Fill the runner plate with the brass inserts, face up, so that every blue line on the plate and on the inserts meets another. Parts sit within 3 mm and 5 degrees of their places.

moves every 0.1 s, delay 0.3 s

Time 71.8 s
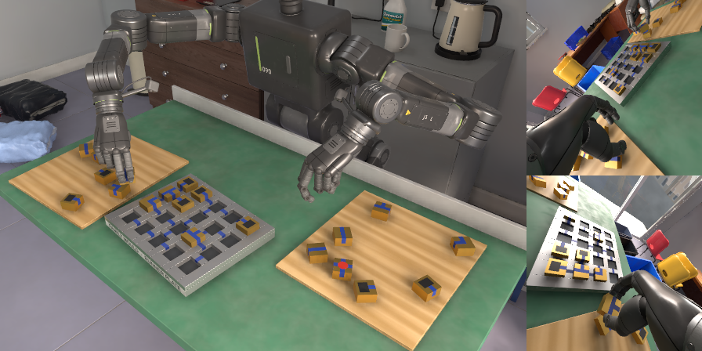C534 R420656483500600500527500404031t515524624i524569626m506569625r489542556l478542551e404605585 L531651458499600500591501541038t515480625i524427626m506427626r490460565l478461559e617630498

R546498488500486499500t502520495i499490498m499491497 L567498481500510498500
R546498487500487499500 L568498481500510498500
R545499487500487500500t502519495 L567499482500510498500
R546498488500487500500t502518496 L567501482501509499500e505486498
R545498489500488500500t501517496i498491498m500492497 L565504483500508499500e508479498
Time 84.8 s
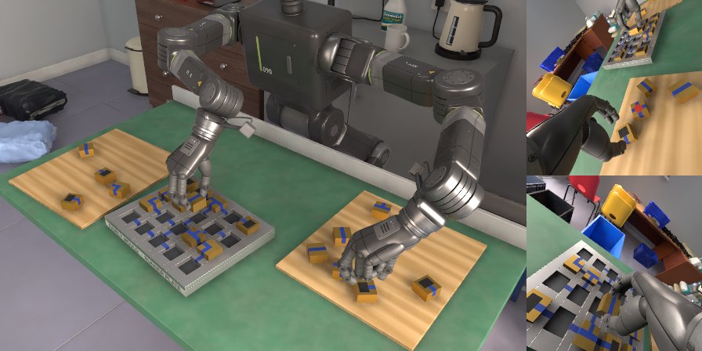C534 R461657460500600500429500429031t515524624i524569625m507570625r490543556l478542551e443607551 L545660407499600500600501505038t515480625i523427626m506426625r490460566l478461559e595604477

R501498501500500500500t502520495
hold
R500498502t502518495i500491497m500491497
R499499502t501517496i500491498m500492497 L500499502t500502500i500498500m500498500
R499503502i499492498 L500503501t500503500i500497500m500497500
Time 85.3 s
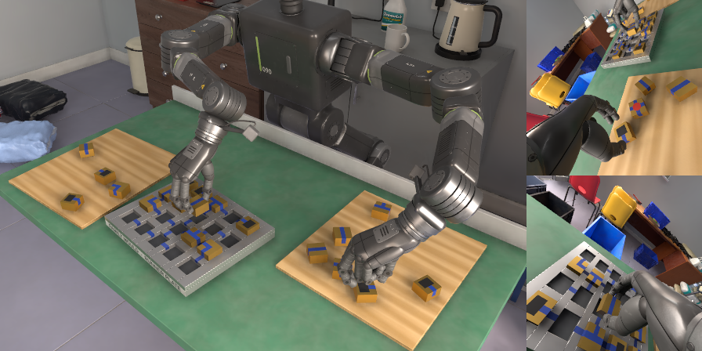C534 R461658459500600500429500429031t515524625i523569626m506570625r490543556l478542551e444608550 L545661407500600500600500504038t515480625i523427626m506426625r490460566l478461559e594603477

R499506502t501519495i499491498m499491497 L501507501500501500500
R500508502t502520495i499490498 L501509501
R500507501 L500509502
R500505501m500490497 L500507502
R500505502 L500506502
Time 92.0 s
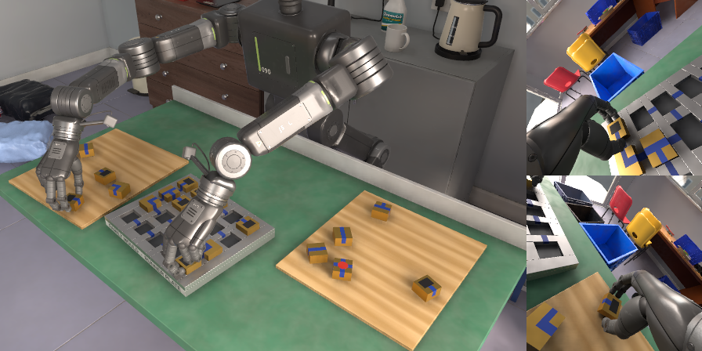C534 R386668475500600500476500403045t515517624i524576626m506577625r490540566l479539559e412621574 L461665422500600501571500571031t515476624i524430626m506430625r490457556l478458551e544587472

Rt500505500i500494500m500495500 L500500501t501488498i499506499m500505499
Lt500501500i500501500m500501500
Rt500505500m500495500 Li500499500m500499500
Rt500504500i500495500m500495500 Lt500501500i500498500m500498500
Rt500504500i500499500m500495500 Lt500501500i500497500m500497500
Rt500499500i500498500m500499500 Lt500502500i500497500m500497500
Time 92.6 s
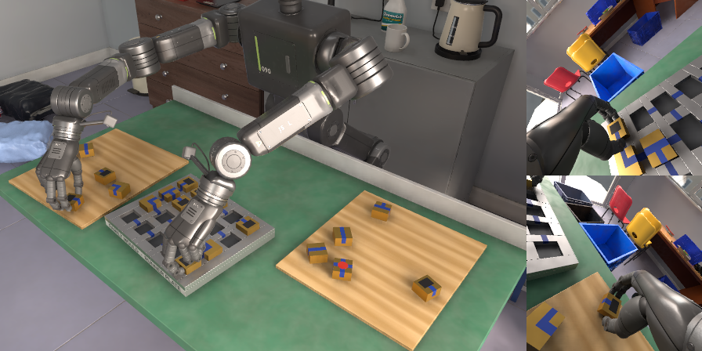C534 R386668475500600500476500403041t515519624i524574626m506574625r490540566l479539559e412620574 L461665422499600500570500571031t515476625i523430626m506430625r490457556l478458551e544587472

Rt501514497i499492498m500494498r500500499l500500499 Li500497500m500497500
Rt503529491i498484496m500487495r500500497l500500497 Lt500503500m500497500
Rt504539484i497479493m499481492 Li500498500
Rt504537485i497481494r500500497 Lt500503500
Ri498480494r500500497l501501498
Rt504534487m500483493l501501498 Lt500503500
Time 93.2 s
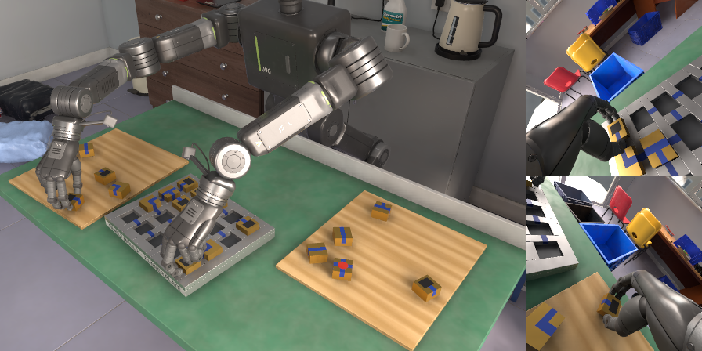C534 R386668474500600500476500403031t515523624i524569626m506570625r490540565l479539558e412620574 L461665421499600501570500571037t515479624i524426626m506426625r490457556l478458551e544587472

R500499502t503530489i499482495m500484494r500500497l501501498 L500499501
Rt502526492i498485496m500487495r500501497l500500498 Lt500504500
Rt502521494i498488497m499489496l500500498 L500494501
R501498502t501517496i498490498m500491498r500501497l500500498 L501485502499499500500
R500494502t501514497i499491498m500493498l500501498 L511474502499497500500i500501500m500501500
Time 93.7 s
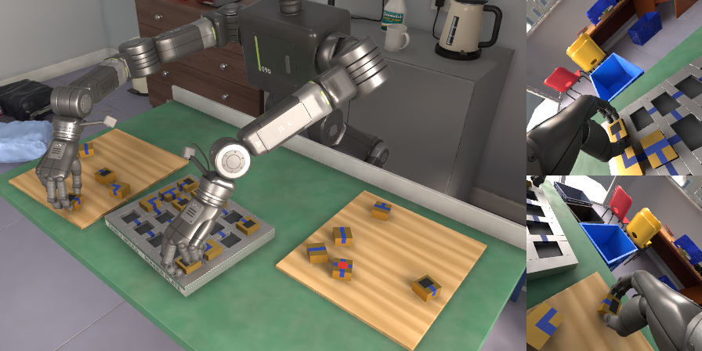C534 R386668474500600500476500403030t515525624i524569626m506569625r490540561l479540555e412620574 L461665421499600500570500571039t515479624i524426626m506425625r490457556l478458551e544587472

R500488502t501513497i499492498r500501498 L529467502500493500500t500500501m500502500r500501502l500501501
R505479500500503500500l500501499 L549470501500489500500t500498500r500502506l501503503
R515471496500507500500t502516496i499492498r500501499 L561480501500487500500i500501500r500501504l500501504
R526471491500512500500t502520495i498490498m499491497r500502499 L567490501500486500500t500498500r500501503l501502504
R534478487499515500500t503523494i498488497m499489496 L568496500501486499500r500501505l501501506
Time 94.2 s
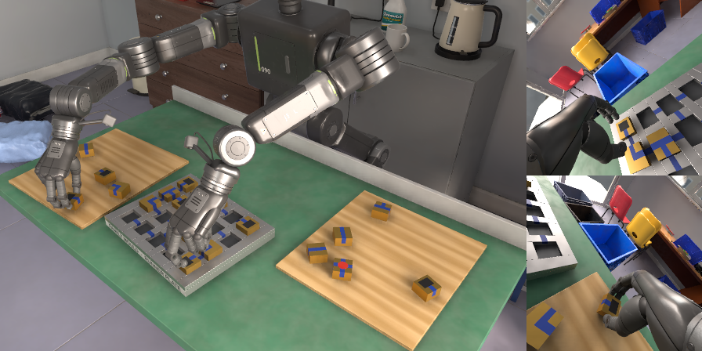C534 R386667475500600500476500403032t515523624i524569626m507569626r490541557l478541552e412620574 L466657421500600500567500574042t515483624i524426626m506425625r490458556l478458551e549581473

R539488486500516500500t503524493e512488486 L568499500500485499500r500501505
R540494485500517500500e517490482 L567499501500485499500r500500504
R540497485500517500500t502522494e522492478 L568500501500485499500r500500502
R541497485500517500500e527494476 L568501501500485499500
R540498486500516500500e529495475 L565507501500486499500r500500501
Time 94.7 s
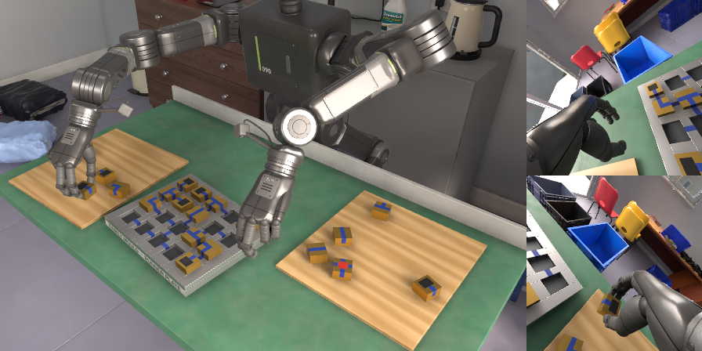C534 R399656469500600500457500410031t515524624i524569626m506569625r490543556l478542551e414613571 L498652421499600500548500588038t515480625i524427626m506426625r490460564l479461558e576576478

R537499487500514500500e530497476 L557514501501489499500
R528502490500510500500t502521494i499489497m500490496e526500481 L542519501501492499500
R518505494500507500500m500490497e520502487 L523519501500494499500
R508505498 L509514501
R502502501
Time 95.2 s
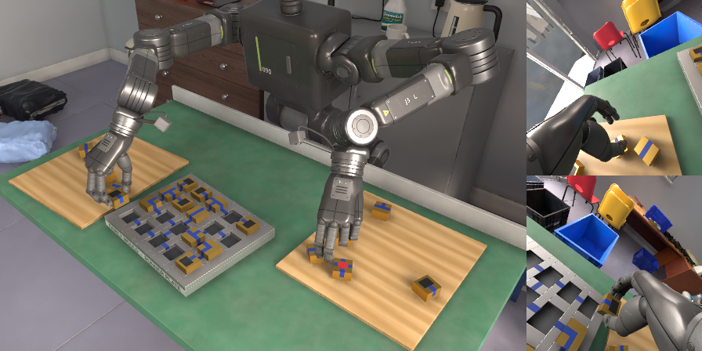C534 R419656462500600500434500425031t515524624i524569626m506569625r490543556l478542551e426610560 L530655421499600500525500597038t515480625i524427626m506426625r490460566l479461559e603588486

R500499502 L501501502
hold
hold
Rt502520495
L500498501
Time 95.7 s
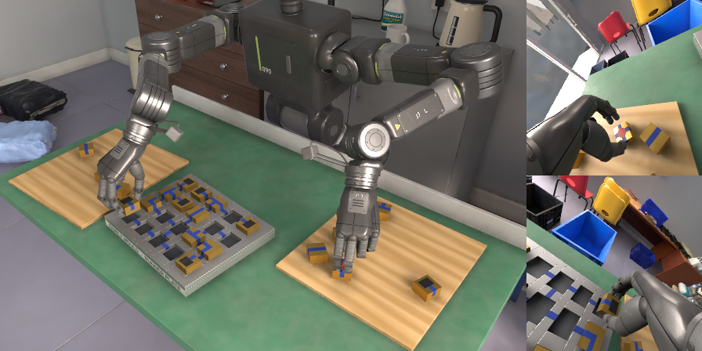C534 R424658459500600500429500429031t515523624i524569626m506569626r490543556l478542551e431611557 L536661421500600500520500598038t515480625i524427626m506426625r490460566l479461559e607594487

R500500501499501500500 L500500501t500503500i500497500m500497500
R499504500 L499503501
R499508500 L500507501500501500500i500497500
R500508501 L500509501
R500507502t502519495i499490498m499491497 L500509501
R500505502 L500507502
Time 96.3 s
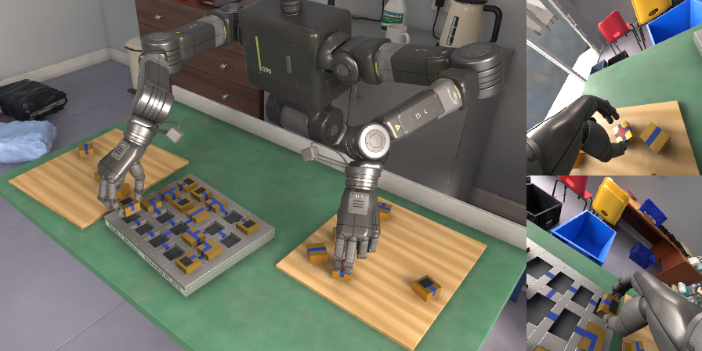C534 R424659459500600500429500430031t515523624i524569626m506569626r490543556l478542551e431611557 L536662421500600500520500598042t515482625i524425626m506424625r490460566l479461559e606594487

R499505502 L500505502
R500505502 L500504502
R500504502
Rt501518496m500492497
Rt501517496i499491498
